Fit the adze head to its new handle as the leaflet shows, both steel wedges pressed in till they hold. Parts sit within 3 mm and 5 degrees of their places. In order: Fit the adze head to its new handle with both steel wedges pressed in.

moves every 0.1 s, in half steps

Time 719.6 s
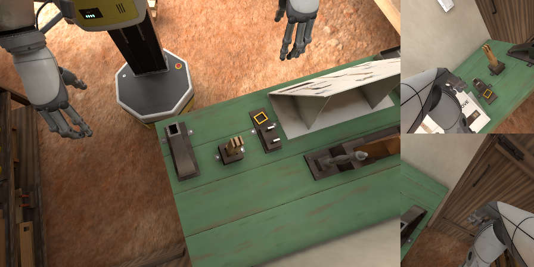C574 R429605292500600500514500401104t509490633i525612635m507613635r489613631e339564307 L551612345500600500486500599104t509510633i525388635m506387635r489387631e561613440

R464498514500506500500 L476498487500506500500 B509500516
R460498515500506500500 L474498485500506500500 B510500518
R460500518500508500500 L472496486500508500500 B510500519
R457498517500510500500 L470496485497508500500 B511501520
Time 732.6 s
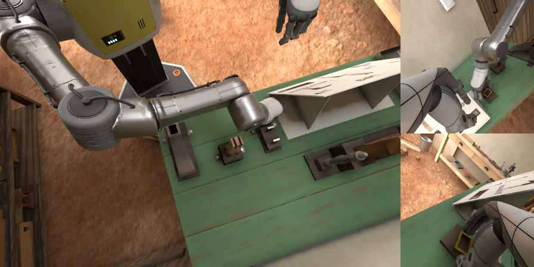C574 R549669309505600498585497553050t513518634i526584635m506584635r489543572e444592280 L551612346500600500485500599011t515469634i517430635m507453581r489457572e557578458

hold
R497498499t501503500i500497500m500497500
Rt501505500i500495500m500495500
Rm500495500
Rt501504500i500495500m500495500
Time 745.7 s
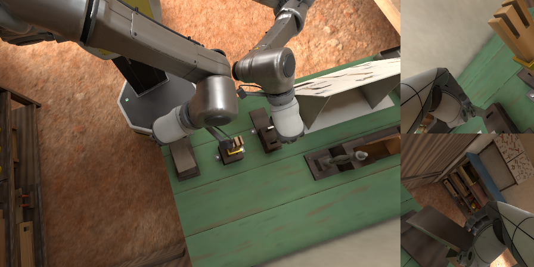C574 R476635285486595527410499457036t514523634i525577636m507575635r489546560e436537306 L556646285527596499472509596000t517458634i518443636m507453570r489455562e569623389

R523406501500454500500t502532490 L477424542t504469485i507532482
R532418501500452500500t502532490 L472424558t504469485r500498499e512454527
R538428498500450500500t502532490 L469426566502502499500t504469485m500499499e512450532
R541436496500450500500t502532490 L476426567502516499500t504469485
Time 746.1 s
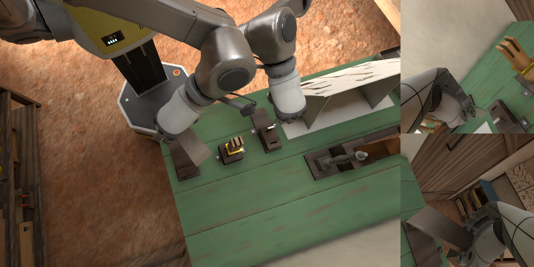C574 R482618284477595520431499428036t514523634i525577636m506575635r489546560e433531311 L551630296528596498473510596000t517458634i518443636m507451568r489453560e572613395

R546442496499452498500t502532490 L490430562504532500500t503469485
R551446498499452498500t502532490 L510434549507542501500t503469485
R553450497499452498500t502532490 L527442538507546501500t503469485
R554458496499452498500t502532490e511504508 L536448529507548501500t503469485
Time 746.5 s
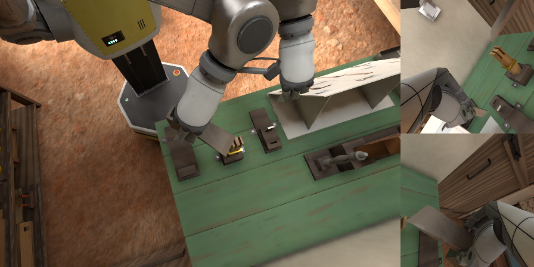C574 R493608283471595511461499408036t514523634i525577636m506575635r489546560e433530313 L553617307528596494500506600000t517458634i518443636m507451568r489453560e574603409

R559466496499450498500t502532490e514508506 L538450525505548502500t503469485
R566474497499450498500t502532490m500484494e521516500 L541450526504548500500t503469485
R570484495499452498500t502532490e525522496 L541450526504546500500t503469485
R574494495499452498500t502532490e528528494 L541448526504544500500t503469485
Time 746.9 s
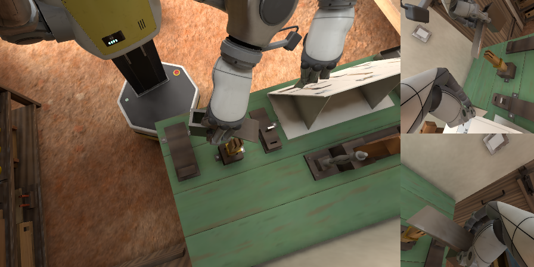C574 R507603281469595500496498400036t514524634i525576636m507575635r489546560e436532313 L562607312525596489535502594000t517458634i518443636m507451568r489453560e573596418

R576500494501452497500t502531490e531532490 L540448524504540500500t503469485
R574504495501458497500t501532490e533540485 L534456521503530501500t503469485
R564504493501468497500t501532490e532550474 L525468516503518501500t503469485
R550502496501478497500t501532490 L512480510502508499500t503469485
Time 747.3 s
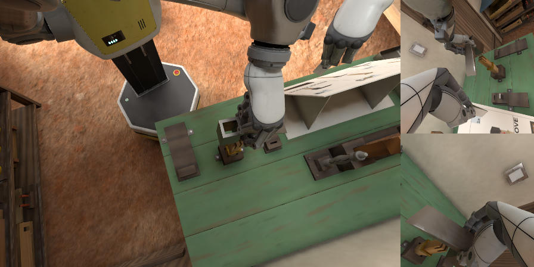C574 R523605280469595491526499403036t514523634i525576636m508575636r489546560e442540310 L570599316521597485555501583000t517458634i518443636m507451568r489453560e573593417

R535500497501484497500t501532490 L500490504t503469485
R519500501t501531490 Lt503469485
R504500503t501531490 Lt503469485
Rt501532490 Lt503469485
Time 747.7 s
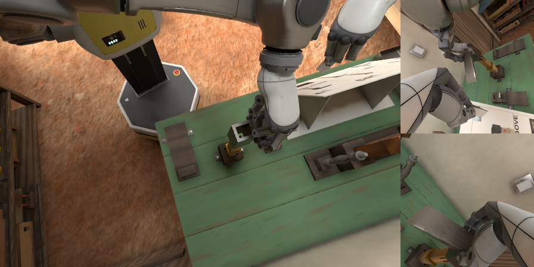C574 R529607279471595489533499406036t514523634i525576636m508575636r489546560e444543310 L570598316522597485556500583000t517458634i518443636m507451568r489453560e573593417

R496494500499500498500t501532490 Lt503469485
Rt501532490 Lt503469485
Rt501531490 Lt503469485
Rt501531490 Lt503469485
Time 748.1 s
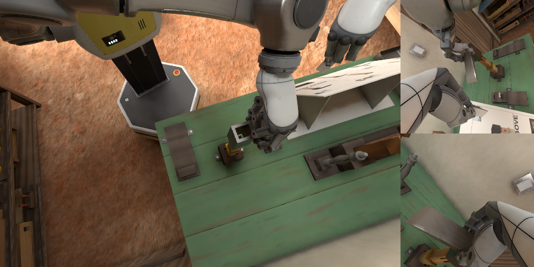C574 R528608279471595489533499406036t514523634i525576636m508575636r489546560e444543309 L570598316522597486556500583000t517458634i518443636m507451568r489453560e573593417

R496494502498500496500t501532490 Lt503469485
R495498503499500494500t501532490 Lt503469485
R494500501500498496500t501532490 Lt503469485
R494500501t501531490 Lt503469485
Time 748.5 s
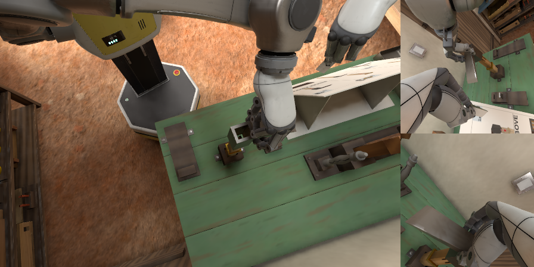C574 R528609279474596488533497406036t514523634i525576636m508575636r489546560e443543308 L570598316522597486556500583000t517458634i518443636m507451568r489453560e573593417

R496502502t501531490 Lt503469485
R497502504t501532490 Lt503469485
R497500504t501532490 Lt503469485
R496500502t501532490 Lt503469485
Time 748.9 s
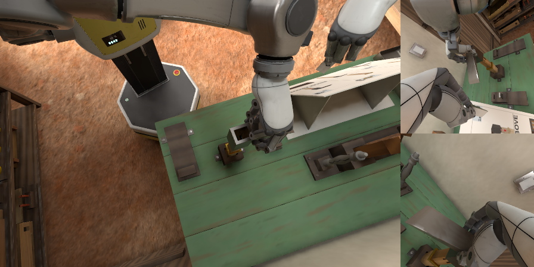C574 R528611279474596488534498406036t514523634i525576636m508575636r489546560e443543308 L570598316522597486556500583000t517458634i518443636m507451568r489453560e573593417

R496500502t501531490 Lt503469485
Rt501531490 Lt503469485
Rt501532490 Lt503469485
Rt501532490 Lt503469485
Rt501532490 Lt503469485
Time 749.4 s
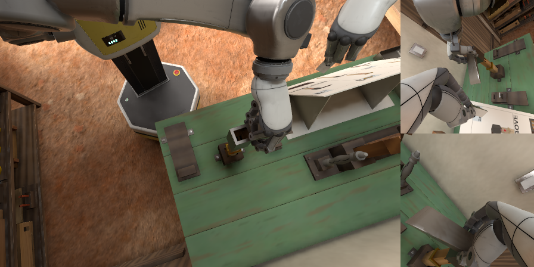C574 R528613279474596488534498406036t514523634i525576636m508575636r489546560e444544307 L570598316522597486556500583000t517458634i518443636m507451568r489453560e573593417

R496496502t501531490 Lt503469485
R496512502t501531490 Lt503469485
R496530502t501531490 Lt503469485
R496540502t501532490 Lt503469485
